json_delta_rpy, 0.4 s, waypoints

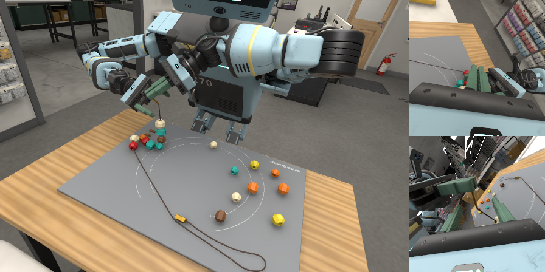R 446 -48 160, 28 96 1, 74 -21 -64, 68. L 474 -54 200, 56 -57 -60, -55 -80 24, 4. Base. Camera 961 307 475, -78 -29 -56, -42 90 11

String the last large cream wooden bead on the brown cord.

{"right": {"position": {"x": 0.1, "y": 0.0, "z": -0.2}, "rotation": {"roll": 0.0, "pitch": -0.2, "yaw": 0.1}, "grip": 0.27}, "left": {"position": {"x": 0.5, "y": 0.1, "z": 0.8}, "rotation": {"roll": 0.0, "pitch": 0.4, "yaw": -0.1}, "grip": 0.01}, "base": {"forward": -0.1, "left": 0.0, "turn_left": 0.0}}
